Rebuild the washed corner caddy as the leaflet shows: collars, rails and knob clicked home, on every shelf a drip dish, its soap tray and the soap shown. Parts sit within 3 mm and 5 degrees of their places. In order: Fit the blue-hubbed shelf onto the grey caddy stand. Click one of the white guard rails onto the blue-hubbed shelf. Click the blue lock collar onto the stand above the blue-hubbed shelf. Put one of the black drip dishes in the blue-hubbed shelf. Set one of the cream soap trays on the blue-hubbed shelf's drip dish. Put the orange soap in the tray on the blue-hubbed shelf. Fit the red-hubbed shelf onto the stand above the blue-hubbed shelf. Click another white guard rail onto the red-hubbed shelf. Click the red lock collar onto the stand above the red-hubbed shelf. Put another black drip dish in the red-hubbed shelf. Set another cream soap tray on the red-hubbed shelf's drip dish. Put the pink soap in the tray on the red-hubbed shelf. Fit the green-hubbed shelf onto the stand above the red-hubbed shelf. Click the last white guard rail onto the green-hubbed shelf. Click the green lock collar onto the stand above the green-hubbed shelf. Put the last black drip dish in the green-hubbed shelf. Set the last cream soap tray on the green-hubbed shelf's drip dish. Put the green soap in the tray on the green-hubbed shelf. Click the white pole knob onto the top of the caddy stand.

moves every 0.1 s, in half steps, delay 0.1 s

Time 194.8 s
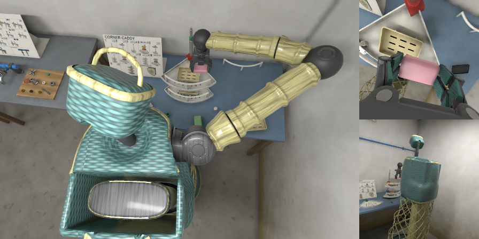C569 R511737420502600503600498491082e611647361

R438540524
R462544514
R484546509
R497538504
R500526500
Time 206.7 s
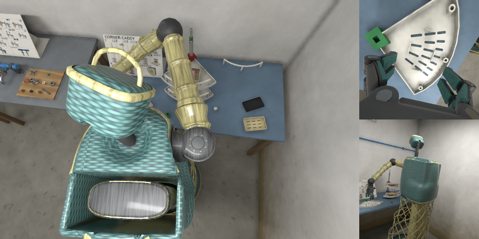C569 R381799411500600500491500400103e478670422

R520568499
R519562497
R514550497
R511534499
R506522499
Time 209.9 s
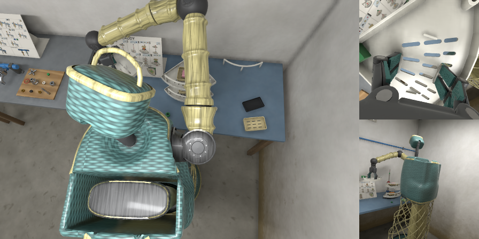C569 R389728419500600499537499407090e503633416

R504374512499480498500
R504382512499482498500
R501402511500488500500
R502424508500494500500
R501446506
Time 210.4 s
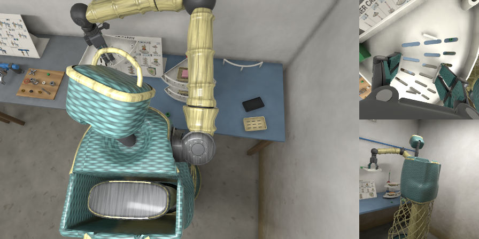C569 R390697422500600499552499415090e509622410

R499468503502498499500
R500484500
R500494500500500500500
hold
hold
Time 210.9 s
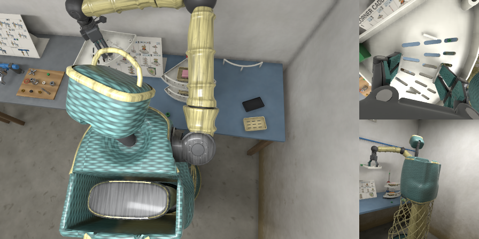C569 R390691422501600499553499415090e509619409

B500500497
B500500489
B500500477
R504498500 B500500464
B500500453
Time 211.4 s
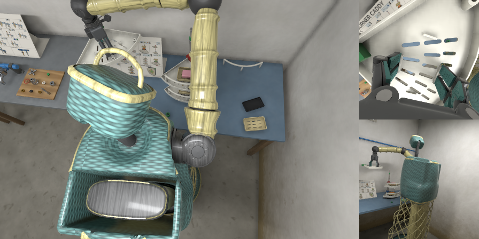C569 R397691425501600499549499413090e513619407

B500500443
R502498499 B500500435
B500500430
B500500426
B500500424
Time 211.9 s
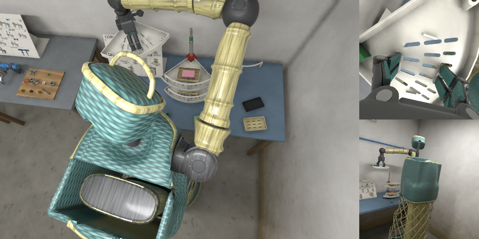C569 R434691433501600499527499404090e541619389

R500498500 B500500424
B500500427
B500500431
B500500438
B500500447
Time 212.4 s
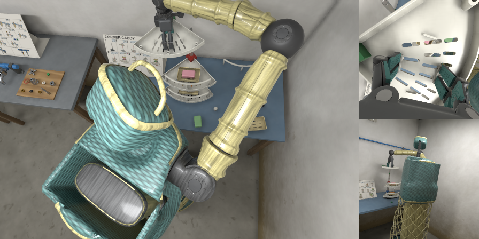C569 R476691431500600499499499400090e568619359

B500500457
R496500500 B500500468
B500500481
R495498502 B500500493
hold
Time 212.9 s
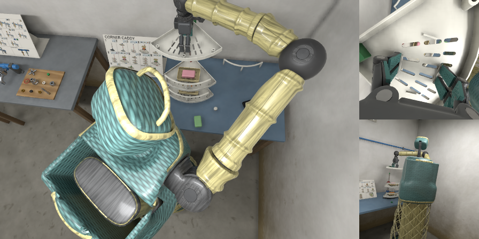C569 R495691426500600499487499401090e578619341

hold
hold
hold
R504482500
R507470499
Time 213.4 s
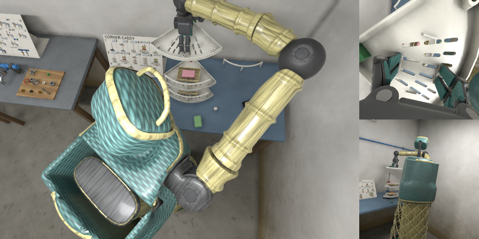C569 R494691426500600499487499401090e577619341

R508488497500502500500
R508520497
R504544500
R501554503
R497544501
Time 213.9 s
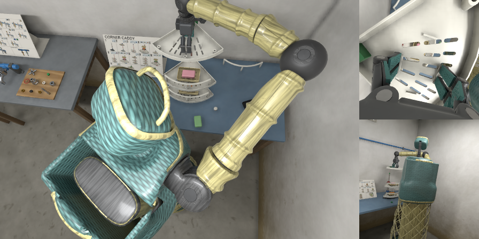C569 R496694426500600499486499401090e579619340

R499528497
R501512498
R501504498
R500502500
hold
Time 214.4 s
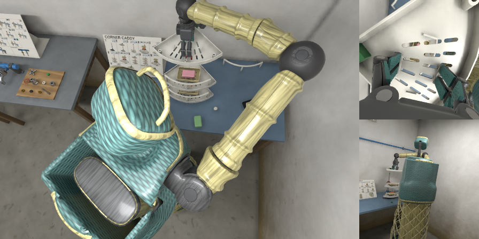C569 R496700426500600499486499401090e580622342

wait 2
R498498499
R496502498
R496508498
R498514499
R500514500
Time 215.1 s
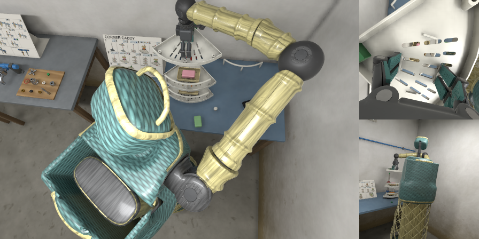C569 R496702426500600499486499401090e579623342

R501510498
hold
R500506500
hold
hold
R500496500
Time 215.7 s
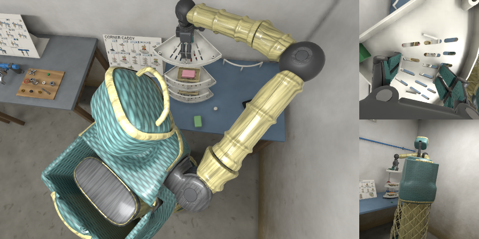C569 R496703426501600502486502401090e580623342

R500488500
R500488500
R498488499
R498490499
R500492500
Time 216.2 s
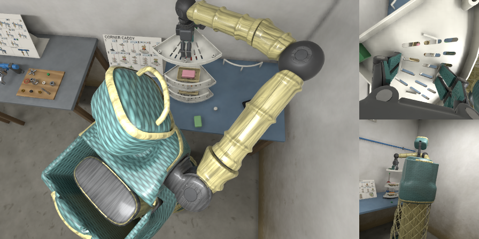C569 R496701426500600499486499401090e580623342

hold
hold
hold
R498508499
R498516499
R500516500
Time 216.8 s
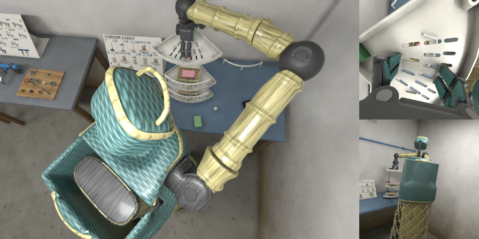C569 R496701426500600499486499401090e579623342

R500512500
R500508500497502501500
hold
hold
R498494499
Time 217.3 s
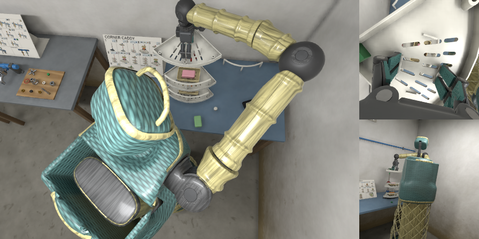C569 R496703426500600501485501401090e580623342

R498484499
R499482497
R500486500
hold
R500494500
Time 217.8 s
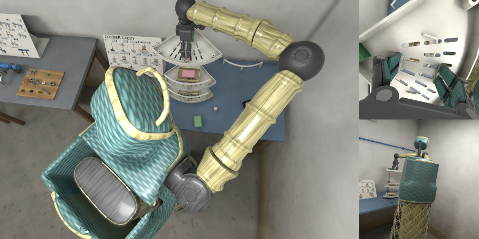C569 R496701426500600499485499401090e580623342

hold
hold
hold
hold
R499500502
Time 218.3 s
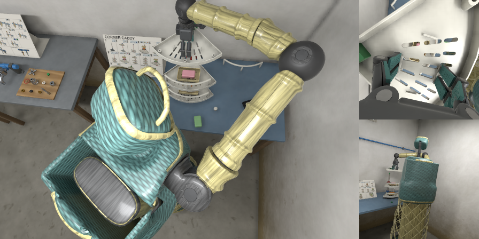C569 R496700426500600499485499401090e580622342

R499502502
R499510502
R499516502
R500514500
R500510500499498502500
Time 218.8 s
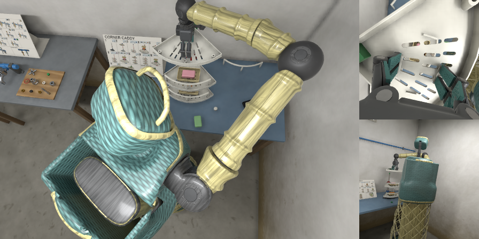C569 R496702426500600499485499401090e579623342

hold
R500500500500500500500
hold
hold
hold
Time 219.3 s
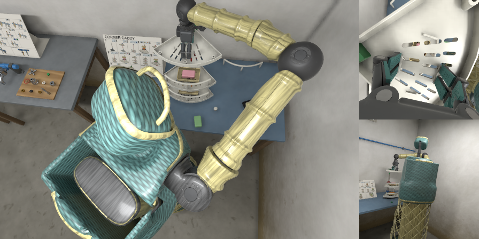C569 R496704426500600498486498401090e580624343

hold
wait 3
R500502500
R498508499
R499520497
R501528498
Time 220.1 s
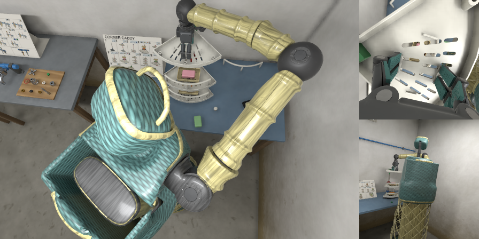C569 R496705426500600499485499401090e580625343

R500532500
R500530500
R498522499
R498514499
R498508499
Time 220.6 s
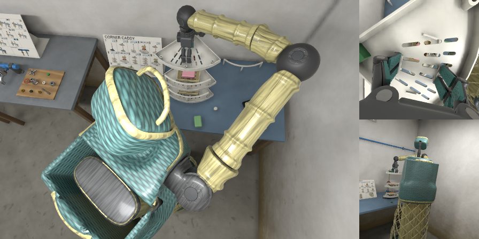C569 R496713426500600499486499401090e580628344

R500504500
hold
hold
hold
R499502497
R499506497
